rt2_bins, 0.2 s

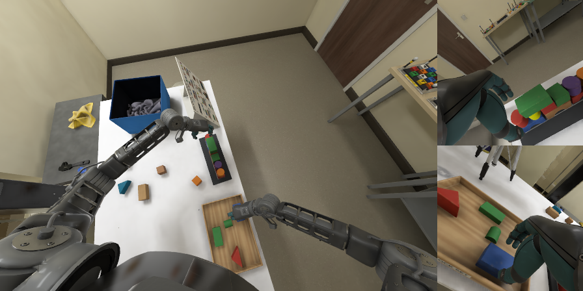R 196 -101 73, 1 -1 -100, -52 85 -1, 51, tips 15 14 124, 24 80 125, 7 80 125, -10 40 66. L 507 196 195, 0 -1 -100, -59 81 -1, 62, tips 15 -8 124, 24 -85 126, 7 -85 125, -10 -40 66. Base. Head 17 69. Camera 214 17 903, 35 11 -93, 30 -95 0

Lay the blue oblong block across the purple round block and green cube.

0 129 128 116 128 130 126 118 128 128 128 128 128 128 128 128 128 128 128 128 128 128 128 128 128 128 89 128 128 128 128 128 128 128 128 128 128 128 128 128 128 128 128 128
